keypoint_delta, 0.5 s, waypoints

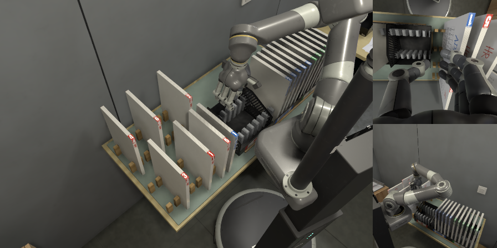R 158 900 753, -4 100 -4, -74 -5 -67, 22, tips 0 -24 176, 30 21 179, 0 21 178, -30 21 178. Base. Camera 1261, -1 82 58, 100 2 0

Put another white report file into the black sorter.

R443521438494501496501501502t500500500i500500500m500500500r500500500
